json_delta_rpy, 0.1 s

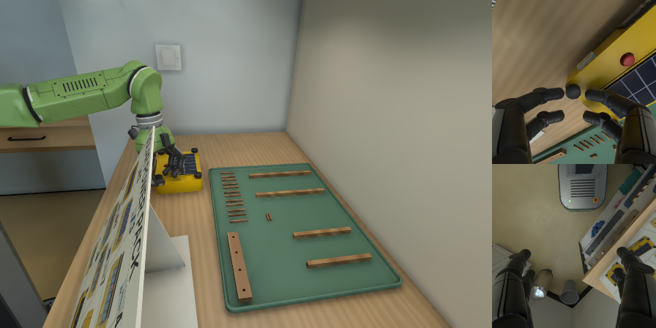R 377 -91 1058, 0 0 -100, 0 100 0, 126, tips 18 -74 147, 18 74 147, -18 74 147, -18 -74 147. L 196 472 847, 15 3 -99, -18 98 0, 27, tips 18 22 131, 18 -21 131, -18 -21 130, -18 21 130. Base. Camera 743 175 1237, -58 65 -49, 73 68 5

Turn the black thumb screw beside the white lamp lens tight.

{"left": {"position": {"x": -1.8, "y": 3.8, "z": 0.4}, "rotation": {"roll": 0.1, "pitch": -0.1, "yaw": 12.0}, "grip": 0.22}}
